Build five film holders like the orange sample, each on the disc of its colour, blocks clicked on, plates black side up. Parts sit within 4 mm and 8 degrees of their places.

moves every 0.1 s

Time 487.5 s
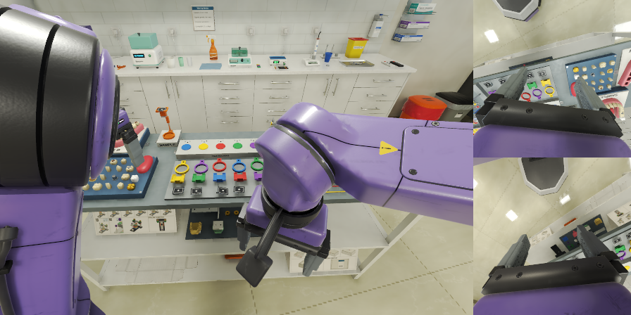C540 R516582289500600500407500538094e587516245 L428579349500600500407500538094e470509278 E522540

hold
R500497500 L500497500
R500491500e500491500 L500491500e500491500
R500482500e500482500 L500482500e500482500
R500472500e500474499 L500472500e500474499
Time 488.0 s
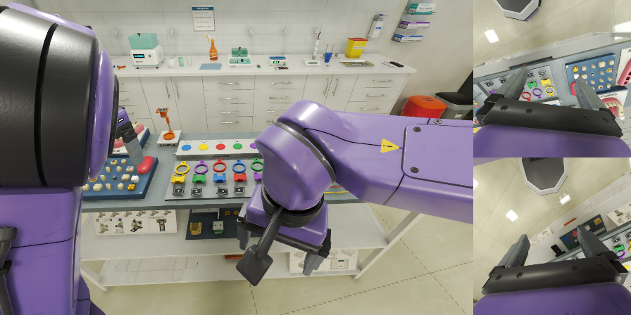C540 R517581289500600500407500538094e587515245 L428579349500600500407500538094e470508277 E522540

R500467499e500471499 L500467499e499471499
R500467499e500471499 L500467499e499471499
R500469500e500471499 L500469499e499471499
R500471500e500472500 L500471500e500472500
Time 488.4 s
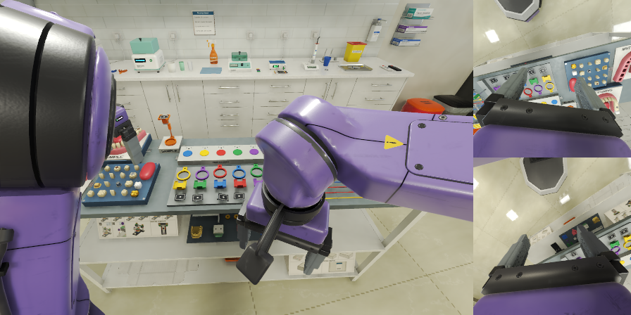C540 R517580289500600500407500538094e587514245 L428578349500600500407500538094e470507277 E522540

R500473500e500472500 L500472500e500472500
R500477500e500473501 L500477500e501473502
R500485500e500479502 L500484500e501478502
hold
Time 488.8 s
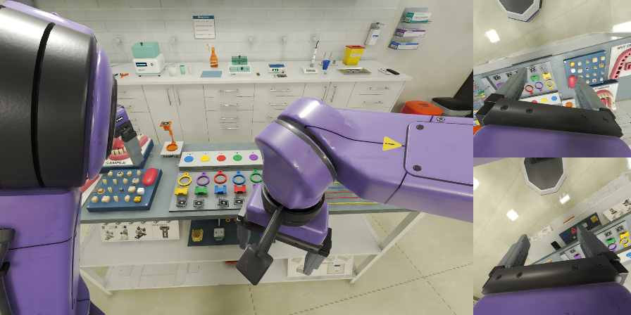C540 R516581289500600500407500538094e587515245 L428579349500600500407500537094e470509277 E522540

hold
hold
hold
hold
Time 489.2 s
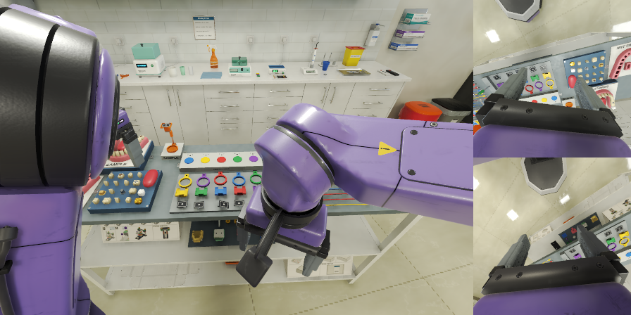C540 R516582289500600500407500538094e587516245 L428580349500600500407500538094e470509278 E522540

hold
B500500501
L500500500 B500500505
B500500512
B500500520
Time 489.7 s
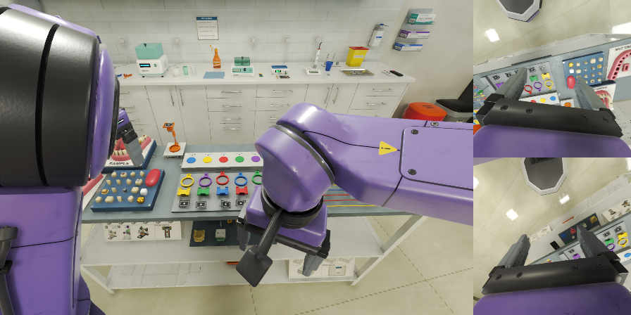C540 R516582289500600500407500538094e587516244 L428579349500600500407500538094e470509278 E522540

B500500527
B500500534
L499500499 B500500541
L499500499 B500500547
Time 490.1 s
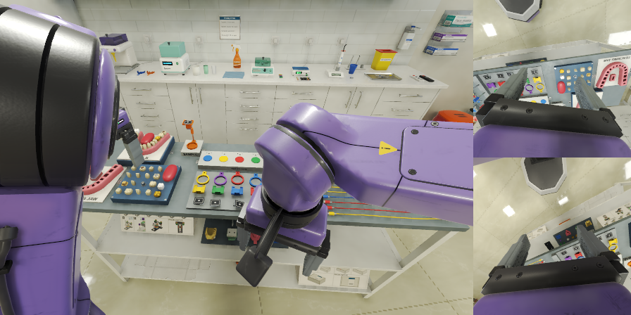C540 R516582289500600500407500538094e587516244 L428579349500600500407500538094e471509278 E522540

B500500553
B500500559
R499499500 B500500565
L498500500 B500500570
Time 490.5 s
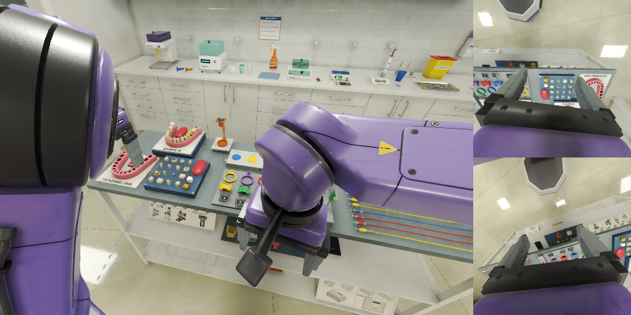C540 R516582289500600500407500538094e587516245 L428580348500600500407500538094e470509278 E522540

B500500574
B500500578
B500500582
L500499499 B500500585
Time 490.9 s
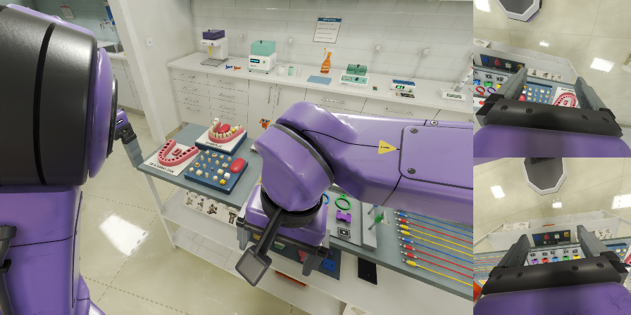C540 R516582289500600500407500538094e588516242 L427580348500600500407500538094e471509278 E522540

B500500588
R499500499 B500500590
B500500591
B500500592
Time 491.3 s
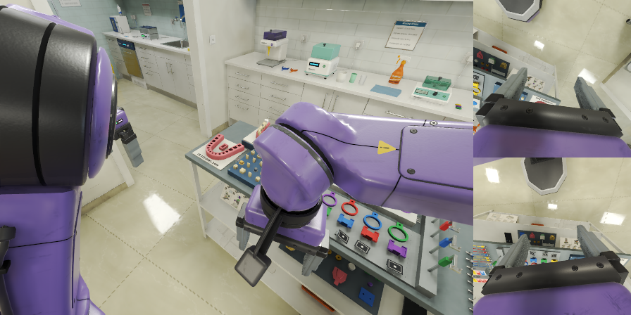C540 R516582289500600500407500538094e588516242 L427579348500600500407500538094e472509278 E522540

B500500592
R500500500 B500500592
B500500590
B500500589
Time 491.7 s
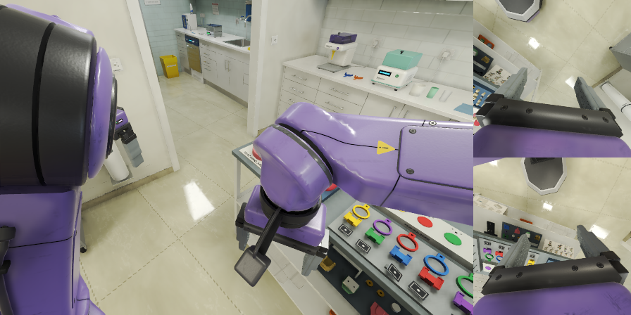C540 R516582289500600500407500538094e587516245 L427579348500600500407500538094e470509277 E522540

B500500586
B500500584
B500500580
B500500576
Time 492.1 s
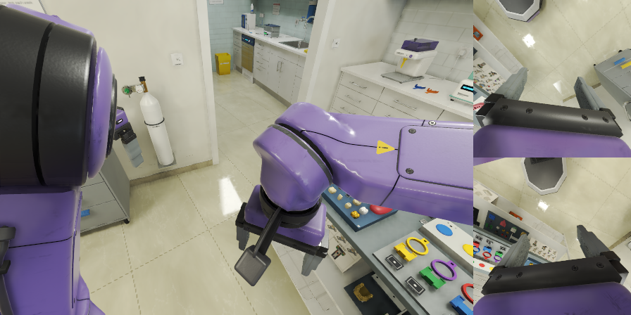C540 R516582289500600500407500538094e587516245 L427579348500600500407500538094e470509277 E522540

B500500571
R501500499 B500500567
B500500562
B500500556
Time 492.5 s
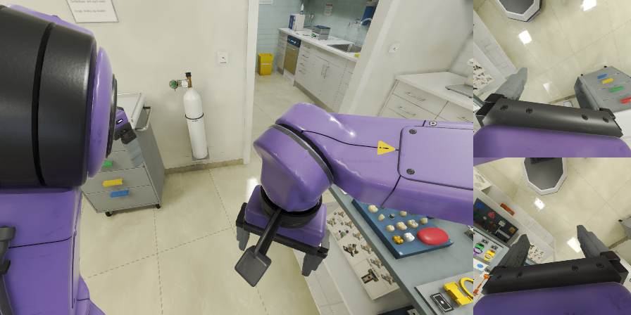C540 R516582289500600500407500538094e587516243 L427579348500600500407500538094e471509278 E522540

L501500500 B500500549
B500500543
B500500536
B500500529
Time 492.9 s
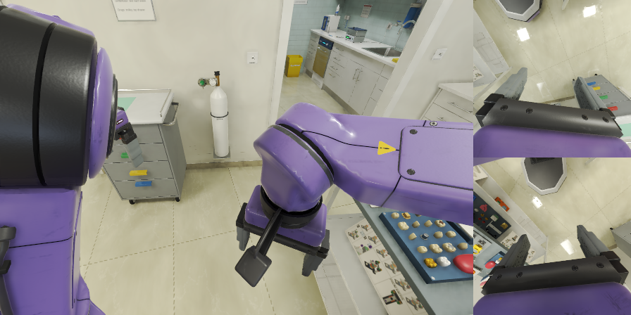C540 R516582289500600500407500538094e587516244 L428580348500600500407500538094e471509278 E522540

B500500522
R501500500 L501500500 B500500515
L502499500
B502500498
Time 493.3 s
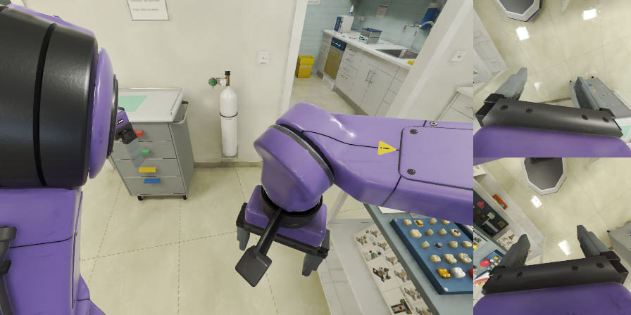C540 R516582289500600500407500538094e587516245 L428580349500600500407500538094e470509278 E522540

B508500487
R502500500 B517500474
L503501503 B525499461
B532499449
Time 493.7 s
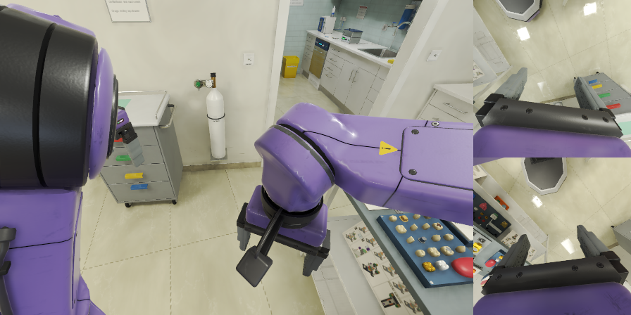C539 R517582289500600500407500538094e588516246 L428579349500600500407500538094e471509279 E522540

B539498440
R503500501 L503500502 B545497432
B549497425
B552496421
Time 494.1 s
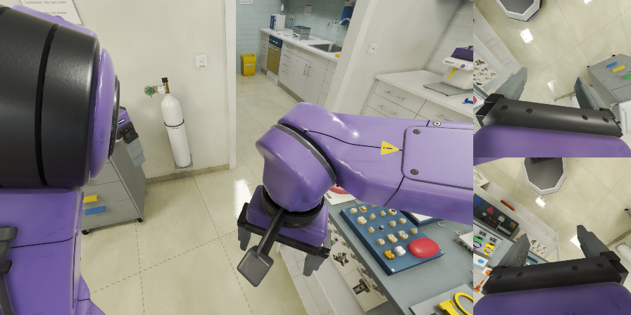C540 R517582289500600500407500538094e586516245 L428579349500600500407500538094e468509275 E522540

B554496418
L502500500 B555496415
B554496417
B553496419
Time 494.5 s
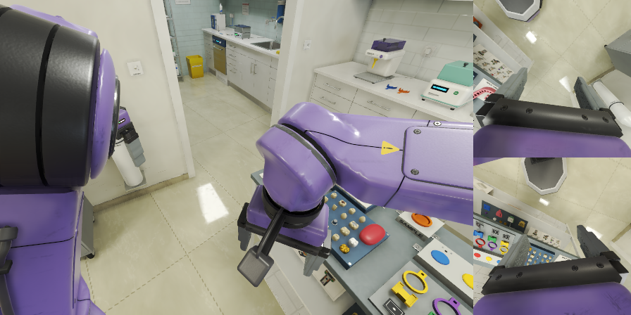C540 R517582289500600500407500538094e586516245 L428580349500600500407500538094e468509274 E522540

B549496424
B545497432
B540497440
B534498450
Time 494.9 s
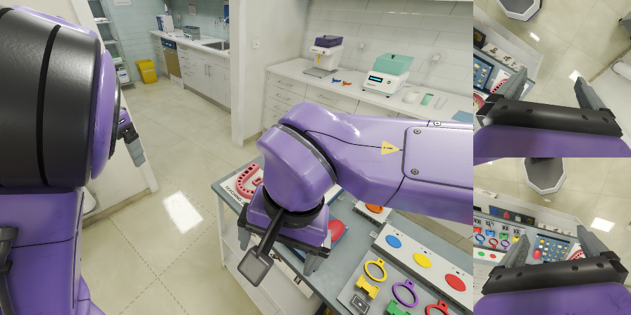C540 R517582289500600500407500538094e586516245 L428580349500600500407500538094e468509275 E522540

L498499498 B526498460
B518499474
L497499497 B510499486
R497499497 L496499496
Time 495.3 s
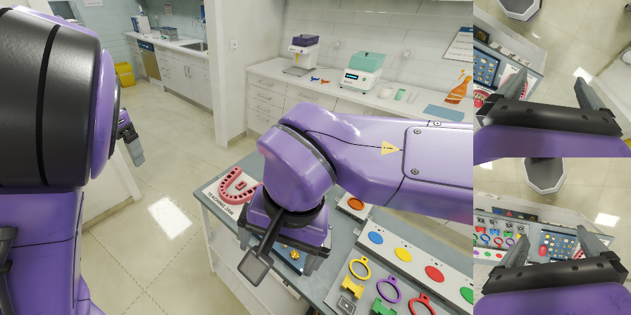C540 R517582289500600500407500538094e587516244 L428580349500600500407500538094e469509277 E522540

hold
hold
hold
hold
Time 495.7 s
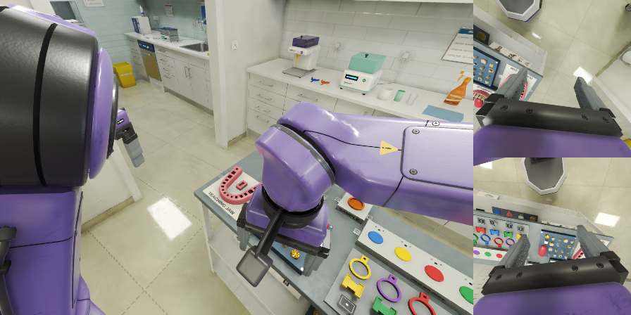C540 R517582289500600500407500538094e587516245 L428579349500600500407500538094e470509278 E522540

hold
hold
hold
hold
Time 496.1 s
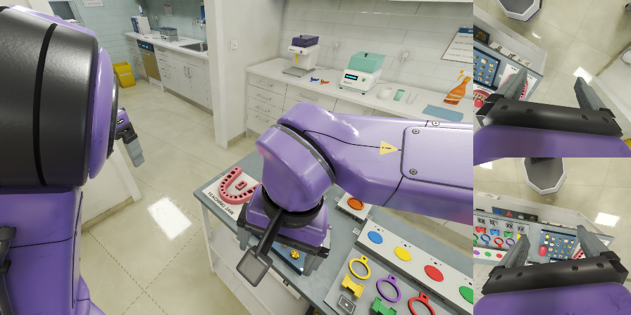C540 R517582289500600500407500538094e587516245 L428579349500600500407500538094e470509278 E522540

B500500500 E493501
E474503
E443506
E409510
